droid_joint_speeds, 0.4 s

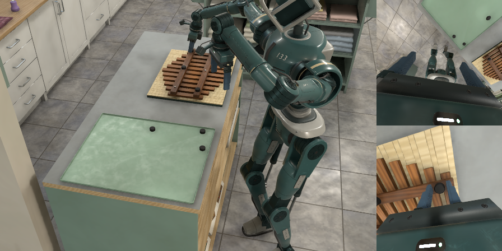R joints 94 103 -120 61 106 -56 -14, 218 -764 64, 17 -10 -98, -53 -85 0, 34. L joints 116 31 -75 94 -64 115 -108, 398 123 447, 0 0 -100, 0 -100 0, 110. Torso joints 481. Base. Camera 902 1343 1297, -23 -74 -63, -95 31 -1

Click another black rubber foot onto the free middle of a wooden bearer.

[0.00, -0.01, -0.01, 0.00, 0.01, 0.01, 0.00, 0.69, 0.00, 0.00, 0.00, 0.00, 0.00, 0.00, 0.00, 0.00, 0.000, 0.000, 0.000, 0.000]
